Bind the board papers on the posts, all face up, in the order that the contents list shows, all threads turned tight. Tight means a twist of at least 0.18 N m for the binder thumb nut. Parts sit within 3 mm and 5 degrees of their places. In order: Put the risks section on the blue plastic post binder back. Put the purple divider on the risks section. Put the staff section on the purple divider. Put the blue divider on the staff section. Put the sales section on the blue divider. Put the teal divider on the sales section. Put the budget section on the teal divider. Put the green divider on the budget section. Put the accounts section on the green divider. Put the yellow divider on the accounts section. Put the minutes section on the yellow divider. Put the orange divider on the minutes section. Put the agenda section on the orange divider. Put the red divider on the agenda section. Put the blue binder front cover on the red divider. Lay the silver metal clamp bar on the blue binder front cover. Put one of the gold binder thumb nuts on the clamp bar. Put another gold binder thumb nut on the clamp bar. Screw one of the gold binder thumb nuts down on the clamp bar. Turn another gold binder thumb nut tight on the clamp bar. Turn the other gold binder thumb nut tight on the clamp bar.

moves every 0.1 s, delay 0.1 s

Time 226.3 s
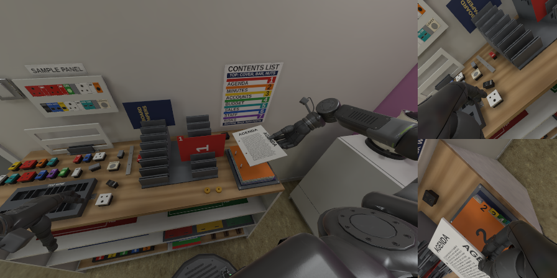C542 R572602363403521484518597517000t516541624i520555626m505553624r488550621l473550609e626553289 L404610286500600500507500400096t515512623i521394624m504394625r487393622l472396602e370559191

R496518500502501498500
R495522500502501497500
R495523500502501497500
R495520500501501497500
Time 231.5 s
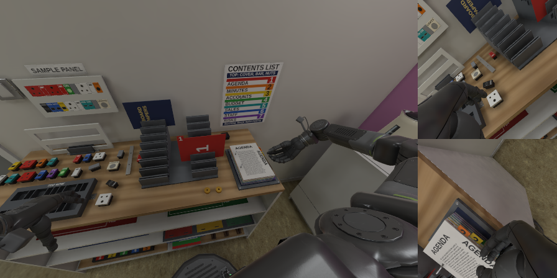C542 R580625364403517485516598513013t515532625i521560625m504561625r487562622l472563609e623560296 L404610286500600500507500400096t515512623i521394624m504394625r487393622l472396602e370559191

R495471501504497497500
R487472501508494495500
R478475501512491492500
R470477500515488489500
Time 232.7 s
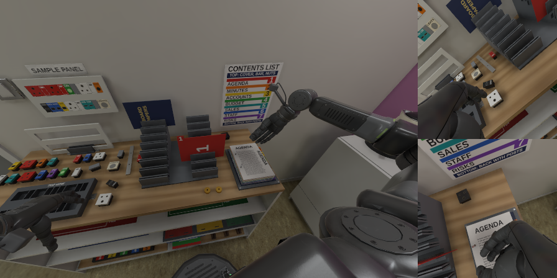C542 R550600364430566471530563572013t515532625i521560625m504561625r487561622l472563609e624556295 L404610286500600500507500400096t515512623i521394624m504394625r487393622l472396602e370559191

R463481498518486488500e487506522
R463481498517487488500e484504524
R463482498517487488500e482505525
R463485497518486487500
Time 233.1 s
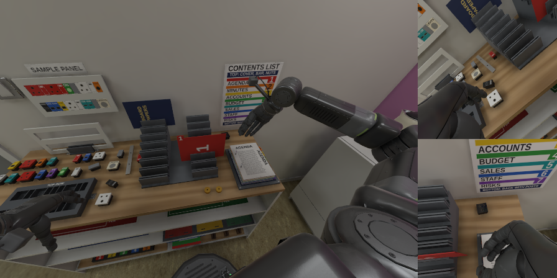C542 R537592363448583478523538589013t515532625i521560625m504561625r487561622l472563609e619558303 L405610285500600500507500400096t515512623i521394624m504394625r487393622l472396602e370559191

R463487497518486487500
R463490497518486488500
R464492497518486488500
R464494496517487488500
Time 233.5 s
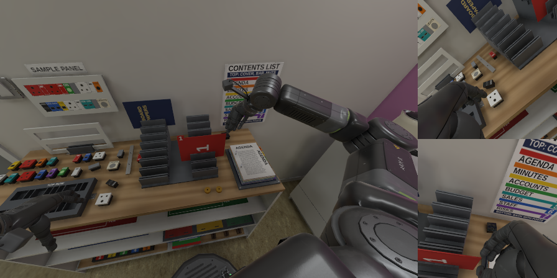C542 R523588363467594492509511599013t515532625i521560625m504561625r487561622l472563609e609561314 L405610285500600500507500400096t515512623i521394624m504394625r487393622l472396602e370559191

R464493496518487488500
R464494496518486488500
R465494496518486488500
R466496496517487488500
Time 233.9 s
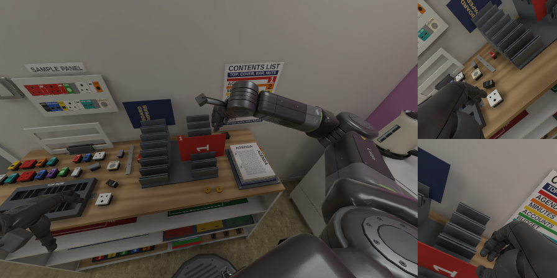C542 R509586362484598512489486599013t515532625i521560625m504561625r487561622l472563609e597563324 L405610285500600500507500400096t515512623i521394624m504394625r487393622l472396602e370559191

R470500497515489490500
R477505497511491492500e481500510
R486509498508494495500
R494509499504497498500
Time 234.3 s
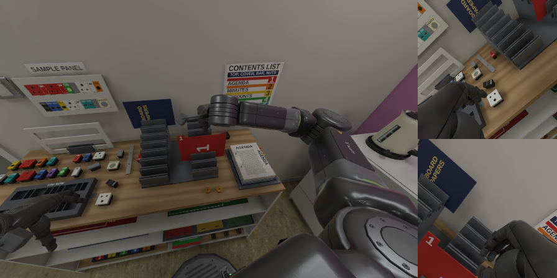C542 R498586362494596528473471592013t515532625i521560625m504561625r487561622l472563609e586563330 L405610285500600500507500400096t515512623i521394624m504394625r487393622l472396602e371559191

R499507500
hold
R501501500
hold
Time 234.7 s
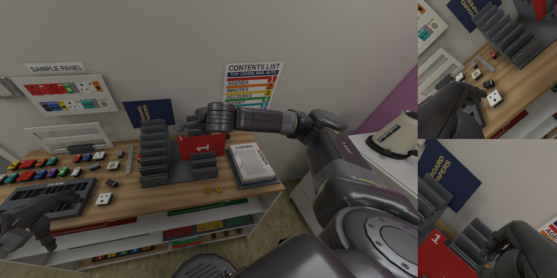C542 R497589362495595531471469591013t515532625i521560625m504561625r487561622l472563609e585564331 L405610285500600500507500400096t515512623i521394624m504394625r487393622l472396602e370559191

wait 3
R502499500
hold
R502499500
hold
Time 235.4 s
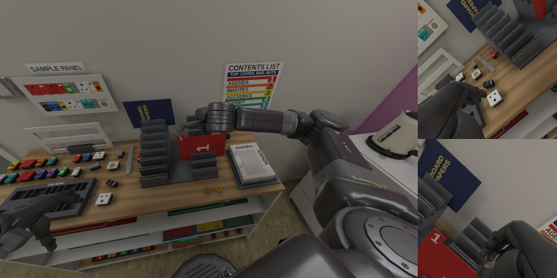C542 R497589362495595530471469591013t515532625i521560625m504561625r487561622l472563609e585564330 L405610285500600500507500400096t515512623i521394624m504394625r487393622l472396602e370559191

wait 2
R501503500
R501506500
R501512500
R501515500
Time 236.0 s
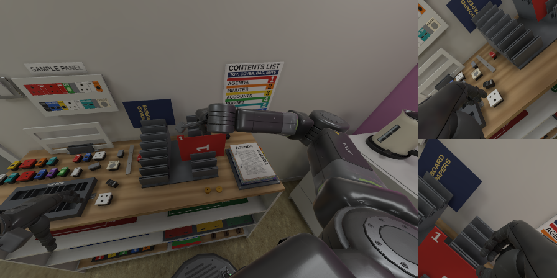C542 R498590362495595530471469591013t515532625i521560625m504561625r487561622l472563609e586565330 L405610285500600500507500400096t515512623i521394624m504394625r487393622l472396602e370559191

R501518499
R501517500t500503500i500499500m500498500r500497500l500498500
R500514500t500506500i500497500m500496500r500495500l500496500
R500508500i500497500m500496500r500495500l500496500
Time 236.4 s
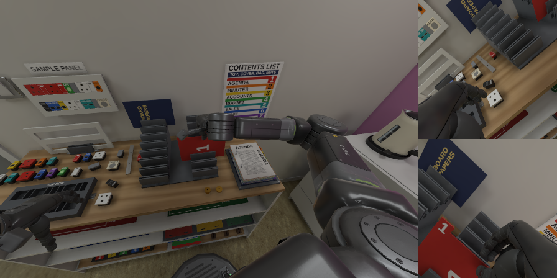C542 R498597362495595530471469591012t515533625i521560625m504560625r487561622l472562609e586568329 L405610285500600500507500400096t515512623i521394624m504394625r487393622l472396602e370559191

Rt500506499i500496500m500495500r500495500l500496500
Rt500505500i500496500m500495500r500495500l500496500
R501500500t500504500i500496500m500495500r500495500l500496500
Rt500500499i500500499m499500500l500495500
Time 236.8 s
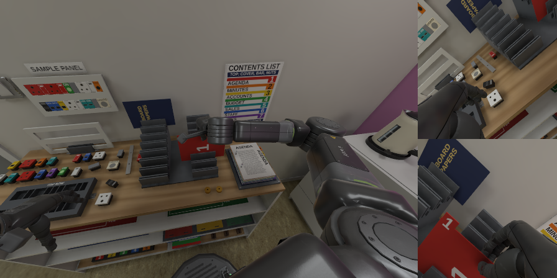C542 R498599362495595530471469591001t515540624i521556625m504555625r487554622l472557609e586569329 L405610285500600500507500400096t515512623i521394624m504394625r487393622l472396602e370559191

R501500500t501515494i499493497m500497498
Rt503529485i499486494m500494496
Rt505537479i499481491m501490495r501494497
R501498500t505534480i499481491m501490495r502493497
